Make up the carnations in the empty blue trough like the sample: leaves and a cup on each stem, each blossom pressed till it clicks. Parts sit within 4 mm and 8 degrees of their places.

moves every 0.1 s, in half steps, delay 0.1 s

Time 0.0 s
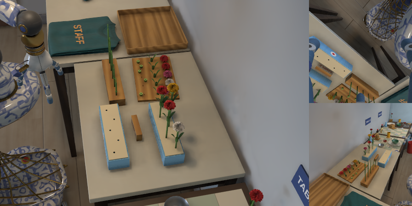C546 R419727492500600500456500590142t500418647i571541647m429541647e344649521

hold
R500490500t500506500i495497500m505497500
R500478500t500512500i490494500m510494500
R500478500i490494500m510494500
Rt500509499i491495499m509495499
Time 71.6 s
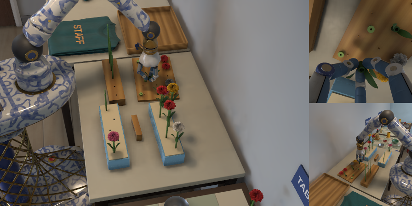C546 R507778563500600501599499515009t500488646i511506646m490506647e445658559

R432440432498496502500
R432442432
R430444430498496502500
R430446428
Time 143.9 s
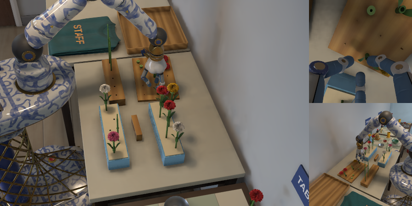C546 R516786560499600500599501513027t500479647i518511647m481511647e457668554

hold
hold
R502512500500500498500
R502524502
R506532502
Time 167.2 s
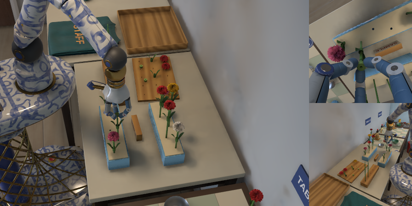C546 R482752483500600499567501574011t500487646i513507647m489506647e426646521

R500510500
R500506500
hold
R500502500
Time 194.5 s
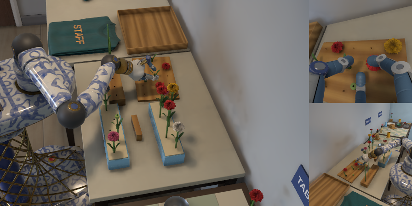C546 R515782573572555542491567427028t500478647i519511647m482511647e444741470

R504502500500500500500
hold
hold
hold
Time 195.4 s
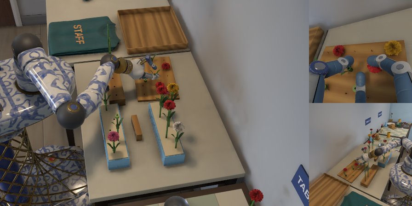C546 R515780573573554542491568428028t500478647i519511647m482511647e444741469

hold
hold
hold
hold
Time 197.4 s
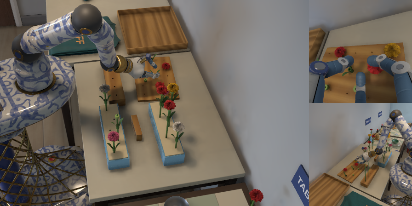C546 R515778573573554543492569428028t500478647i519511647m482511647e458671513

R502498500e494472598
Re494484570
hold
hold
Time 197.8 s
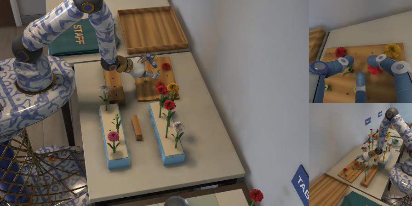C546 R515778573573554543492569428028t500478647i519511647m482511647e457665532

hold
R498500500500502500500
hold
R502502500494498500500
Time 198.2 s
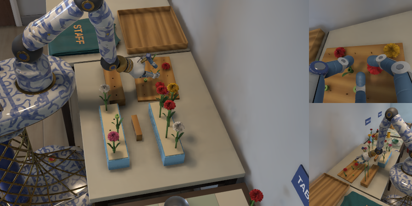C546 R515778573573554542491569428028t500478647i519511647m482511647e457665533

R510506500486492500500
R518510498474488500500e496496508
R524512498464482500500e494494512
R530512498454474500500e492490520
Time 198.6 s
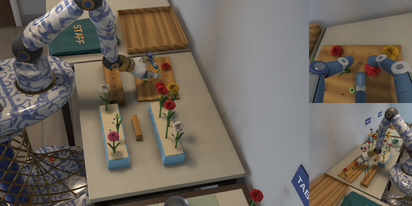C546 R517780573571558540495561421028t500478647i519511647m482511647e456665534

R534508498446466502500e488488526
R536500498440460504500e486486528
R534490500436454508500e484484530
R530478502436450510500e480484532
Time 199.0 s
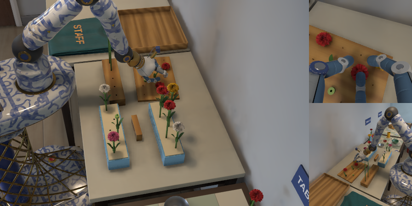C546 R524782572562572531517526405028t500478647i519511647m482511647e454662539

R524464508438444514500e478484534
R514452514440438518500e478484534
R502438522448434522500e476484534
R490428524454434524500e476486532
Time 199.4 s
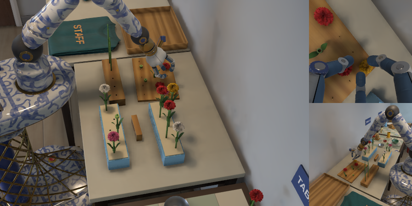C546 R529775574545588516555487417028t500478647i519511647m482511647e450659545

R480418530462432526500e476486528
R470414532468432526500e478488524
R462412536476436526500e478490522
R458416532482442526500e480492520
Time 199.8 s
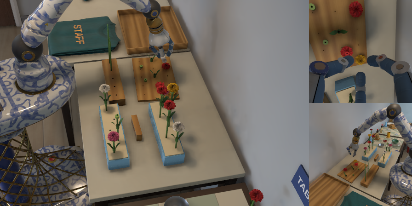C546 R523756580521598505592482466028t500478647i519511647m482511647e443655552

R458422528486446524500e484492516
R462434522492454520500e488494512
R468448518494464516500e492496510
R476464512496476512500e494498506
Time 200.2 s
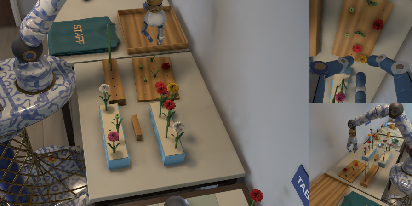C546 R515742586506600501600494500028t500478647i519511647m482511647e440654555

R486480506498486508500e498500504
hold
hold
hold
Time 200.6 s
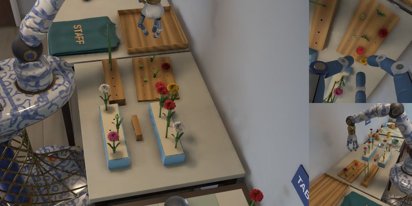C546 R512737587500600500599500513028t500478647i519511647m482511647e439653556

hold
R502510500t500497500i502501500m497501500
R504526504t500492500i507504500m492504500
R510548510t500489500i510506500m490506500
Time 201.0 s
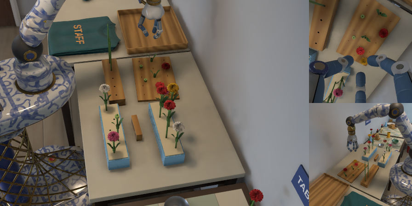C546 R512738587500600500599500513030t500477647i520511647m481511647e440654556

R518566518
R528578526m495503500
R536584534
R540584538
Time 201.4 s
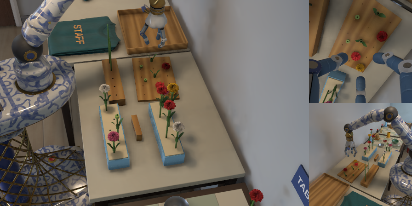C546 R516753592499600500599501513050t500467647i529517647m472517647e446660559

R542584542
R544582544
R542578542502502498500
R536574534
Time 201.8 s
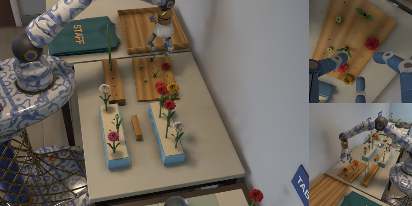C546 R525771601499600500599501512051t500467647i529517647m471517647e457674567

R528566526
R516552516
R506536506
R500518500
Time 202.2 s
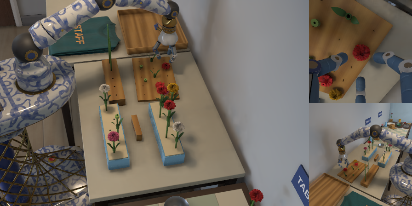C546 R530784606499600500599501511051t500467647i529517647m471517647e464688571

hold
R500500500
hold
R500502500
R500514500
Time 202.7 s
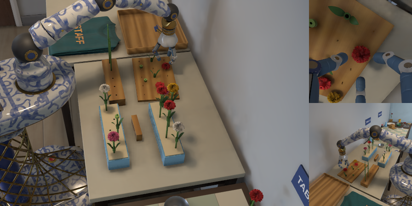C546 R530785606500600500599500512051t500467647i529517647m471517647e464689571

R500530500498498500500t500502500i498499500m502499500
R500538500t500505499i495497499m504497499
R500536502t500502500i498499500m502499500
R498530500
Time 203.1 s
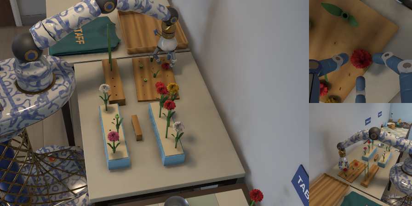C546 R530792606500600499599500512046t500470647i527515646m473516646e465692572

R500520500t500503500i498499500m501499500
R500512500t500505500i496498500m504498500
Rt500506500
Rt500505500i496498500m504498500
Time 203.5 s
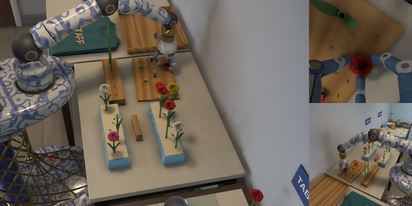C546 R530796606500600499599500512041t500473647i525514647m475515646e466695573

R500500500t500502499i498498499m502499499
Rt500505497i493496497m506496497
hold
R500496498t500503499i496498499m504497499
R498482498
R496466494m503498499
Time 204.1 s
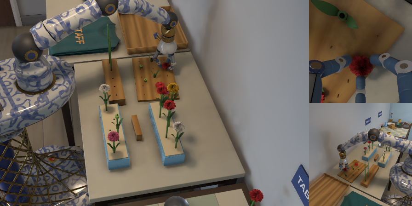C546 R530794606500600500599500512038t500474646i523514646m476514646e466694573

R490454476
R484444454
R476440434
R468440420
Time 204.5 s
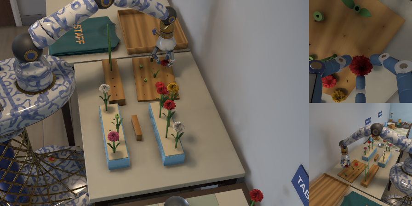C546 R528785599500600500599500512038t500474646i523513646m476514646e463685569

R464444412500500502500t500504499i496498498m504497499
R464446408i495497498m505497499
R464450406m505497498
R464452404
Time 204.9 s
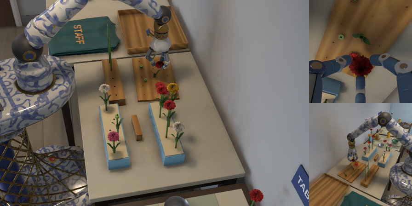C546 R520773580500600500599499513037t500475646i523513646m476514646e456668559

R464452404
R462454404
R462456404
R462458404
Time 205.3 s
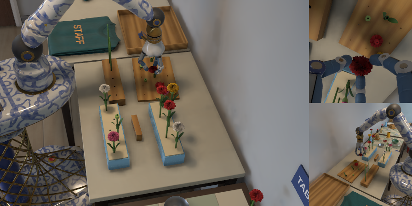C546 R512762557501600500599499513036t500475647i523513646m477514646e444654545

R462460402
R462460402
R462460402500502502500
R464462402
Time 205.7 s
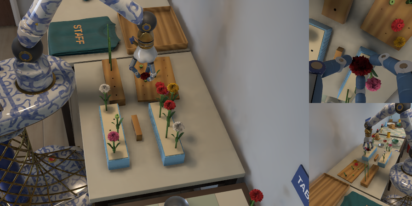C546 R504753536500600500599500512036t500475647i523513646m477514646e434648537

R462464402
R462464402
R462466404
R462466402
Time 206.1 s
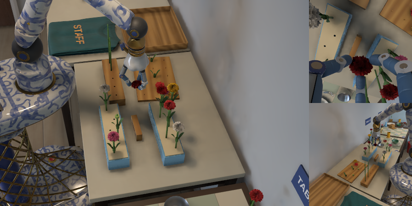C546 R497747518500600501599500512036t500475647i523513646m477514646e427645533

R462468402
R462470400
R464474404
R466478410i496498498m503497499
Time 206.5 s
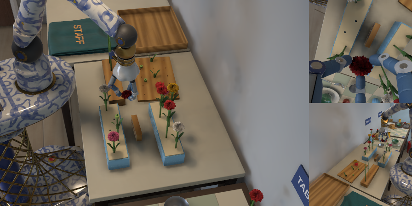C546 R488739494500600501599500512036t500475647i523513646m477514646e421643527

R472486428t500504498
R478494446t500503499i497499499m502498500
R488510468
R496522488
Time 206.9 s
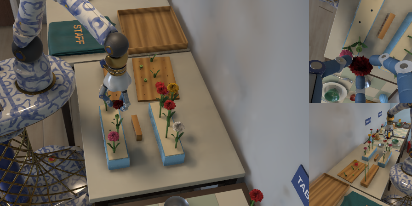C546 R483737482500600500599500512037t500475646i522513646m476514646e421643525

R500518498
hold
hold
hold
R500500502
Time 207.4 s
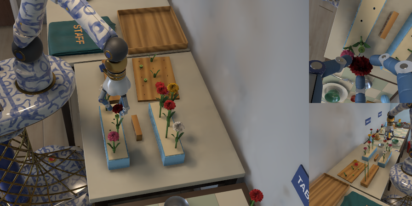C546 R483741481500600500599500512037t500475646i522514646m476514647e422644524

R498504504
R498508504
R498508504
R498508506
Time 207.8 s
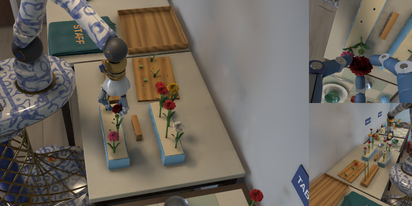C546 R483742482500600500599500512037t500475646i522514646m476514647e422644524

R496508506i498498499m504497498
R496508504
R496508504
R498508506
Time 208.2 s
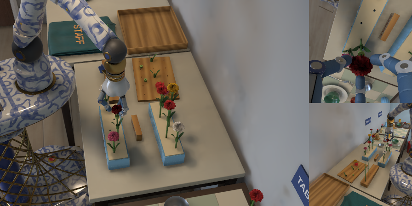C546 R482744483500600500599500512038t500475647i524514646m476514646e422644524

R498508506
R498508504
R500508502
R500508500
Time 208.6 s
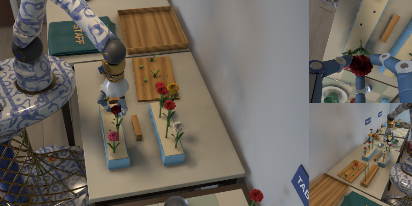C546 R481745484500600500599500512038t500474647i524514646m476514646e422644524

R502508498
R502506496
R500506498i496498499m505498499
R500500500i495498499
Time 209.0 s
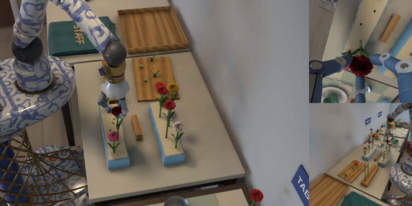C546 R482747483500600500599500512038t500474647i524514646m476514646e423644524

hold
Rm506498498
hold
hold
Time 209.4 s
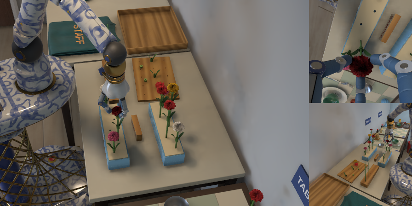C546 R482747483500600500599500512038t500475646i524514646m476514646e423644524

Rm505497498
hold
hold
hold
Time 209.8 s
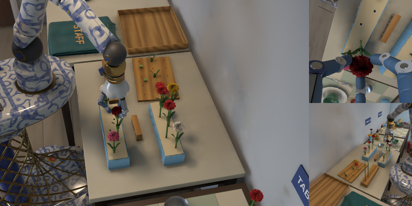C546 R482747483500600500599500512038t500475646i524514646m476514646e423644524

Rt500504498i494498498
Rm506497498
Ri493498498
hold
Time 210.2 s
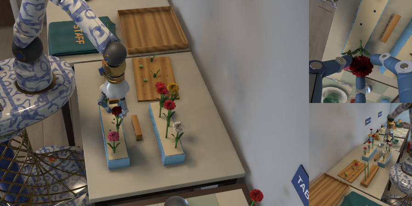C546 R482747483500600500599500512037t500475646i524514646m476514646e423644524

Rt500503499
hold
hold
hold
R500498498
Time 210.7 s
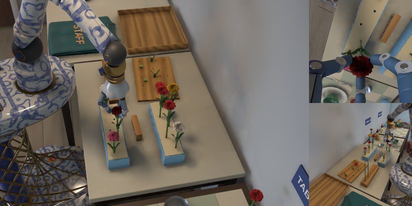C546 R482747483500600500599500512037t500475646i524514646m476514646e423644524

R500496498
R500496500
R498496500
R498500500
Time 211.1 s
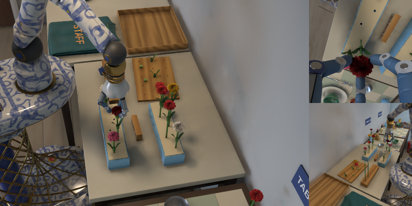C546 R482746483500600500599500512037t500475646i524514646m476514646e423644524

hold
R500504500
R500506500
hold
